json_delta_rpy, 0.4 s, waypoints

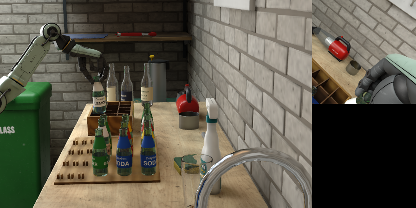R 487 -378 1142, 15 -18 -97, 51 -83 23, 15, tips 19 37 149, 32 70 150, 8 73 149, -13 51 68. Base. Camera -1303 -1178 1466, 93 29 -22, 29 -96 -1

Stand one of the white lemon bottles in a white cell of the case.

{"arm": {"position": {"x": 25.5, "y": 30.7, "z": 2.0}, "rotation": {"roll": 0.2, "pitch": -0.9, "yaw": 1.6}, "grip": 0.01, "thumb": {"thumb_x": 2.6, "thumb_y": 20.3, "thumb_z": -6.0}, "index": {"index_x": -2.7, "index_y": -11.4, "index_z": -4.0}, "middle": {"middle_x": -0.4, "middle_y": -8.3, "middle_z": -3.3}, "ring": {"ring_x": 0.0, "ring_y": 0.0, "ring_z": -0.1}}}
